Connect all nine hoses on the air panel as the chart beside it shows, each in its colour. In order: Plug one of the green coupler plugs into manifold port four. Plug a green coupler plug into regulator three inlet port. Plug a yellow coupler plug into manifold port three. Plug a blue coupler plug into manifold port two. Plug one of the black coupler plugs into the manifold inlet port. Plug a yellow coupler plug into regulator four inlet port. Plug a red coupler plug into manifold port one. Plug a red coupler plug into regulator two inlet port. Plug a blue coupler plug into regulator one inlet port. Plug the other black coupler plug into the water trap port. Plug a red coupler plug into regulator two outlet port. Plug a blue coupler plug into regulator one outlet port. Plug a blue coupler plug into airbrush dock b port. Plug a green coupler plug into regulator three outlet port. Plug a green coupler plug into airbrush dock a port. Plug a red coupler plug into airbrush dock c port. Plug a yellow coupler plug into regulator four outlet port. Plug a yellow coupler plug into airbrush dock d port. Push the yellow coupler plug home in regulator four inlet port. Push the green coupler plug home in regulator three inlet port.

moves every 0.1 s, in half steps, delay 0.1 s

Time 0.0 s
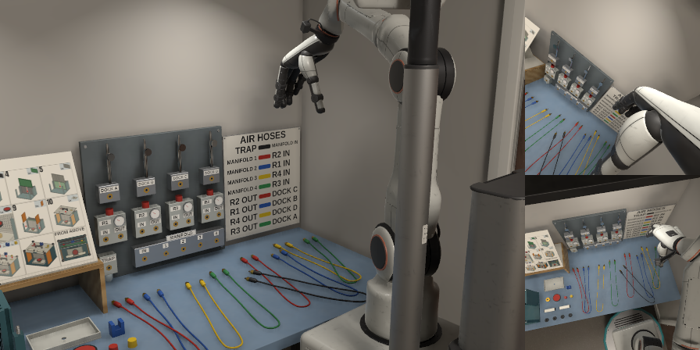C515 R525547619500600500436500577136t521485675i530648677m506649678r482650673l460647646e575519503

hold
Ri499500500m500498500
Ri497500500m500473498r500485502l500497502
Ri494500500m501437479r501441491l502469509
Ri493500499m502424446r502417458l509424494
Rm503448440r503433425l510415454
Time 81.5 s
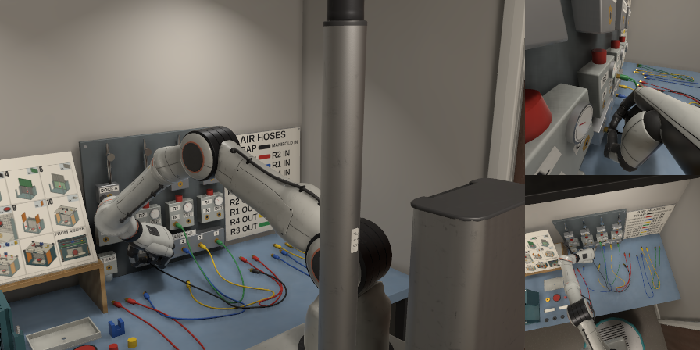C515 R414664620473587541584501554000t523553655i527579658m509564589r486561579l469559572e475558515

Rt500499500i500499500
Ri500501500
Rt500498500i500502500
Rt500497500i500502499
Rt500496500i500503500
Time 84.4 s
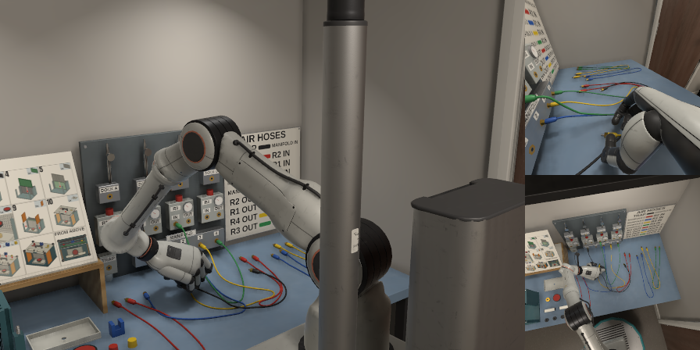C515 R446669601501582557600500499010t524544655i525590657m509561605r486557594l469555584e475553512

hold
hold
hold
hold
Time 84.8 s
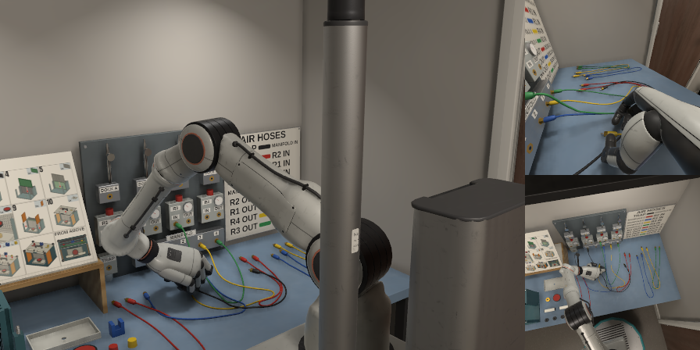C515 R446670601501582557600500499010t524544655i525590657m509561605r486557594l469555584e475553512

hold
hold
hold
hold
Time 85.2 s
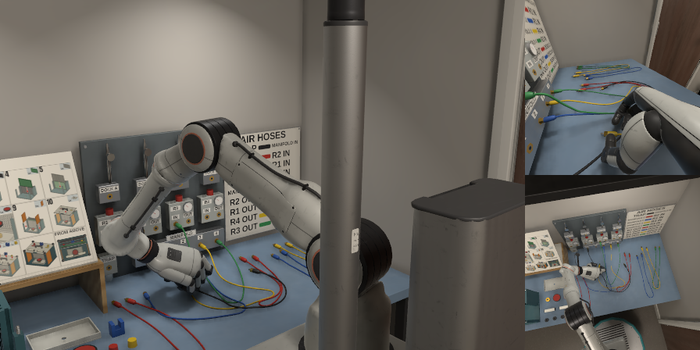C515 R446670601500582557600500499010t524544655i525590657m509561605r486557594l469555584e475553512

hold
hold
hold
hold
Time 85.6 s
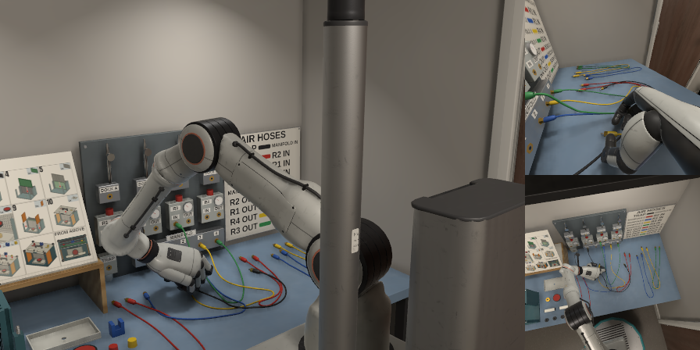C515 R446670601500582557600500499010t524544655i525590657m509561605r486557594l469555584e475553512

hold
hold
hold
hold
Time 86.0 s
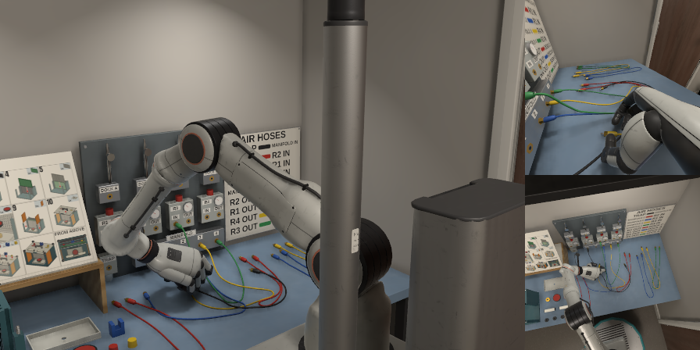C515 R446670601500582557600500499010t524544655i525590657m509561605r486557594l469555584e475553512

hold
hold
hold
hold
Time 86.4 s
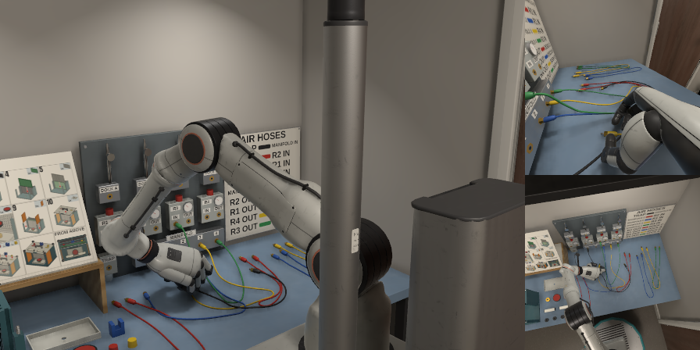C515 R446670601500582557600500499010t524544655i525590657m509561605r486557594l469555584e475553512

hold
hold
hold
hold
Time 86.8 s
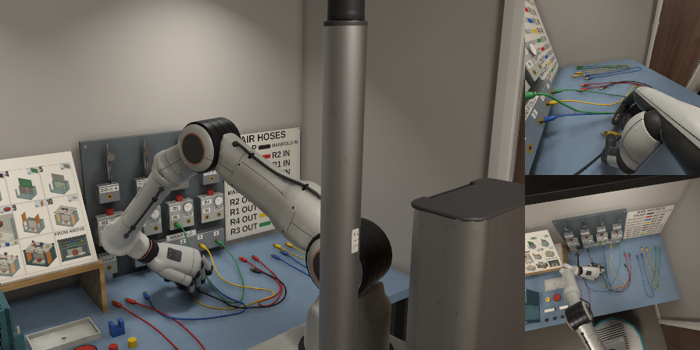C515 R446670601500582557600500499010t524544655i525590657m509561605r486557594l469555584e475553512

hold
hold
hold
hold
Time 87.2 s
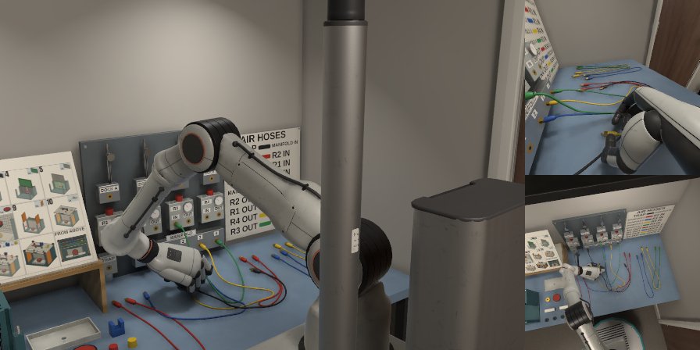C515 R446670601500582557600500499010t524544655i525590657m509561605r486557594l469555584e475553512

hold
hold
hold
hold
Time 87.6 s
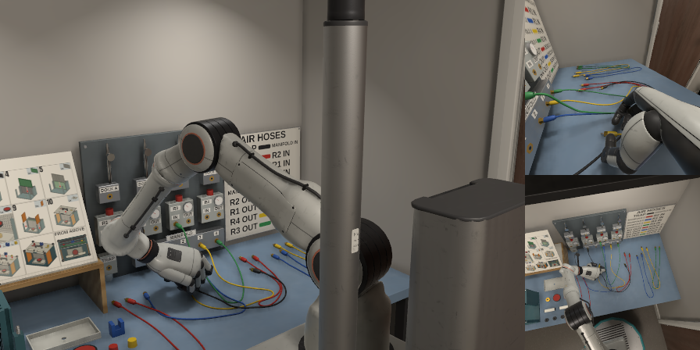C515 R446670601500582557600500499010t524544655i525590657m509561605r486557594l469555584e475553512

hold
hold
hold
hold
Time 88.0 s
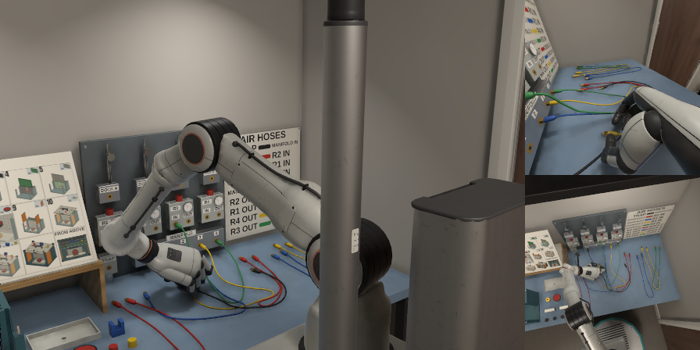C515 R446670601500582557600500499010t524544655i525590657m509561605r486557594l469555584e475553512

hold
R508506501
R512514503500502500500
R510516502
R504516500
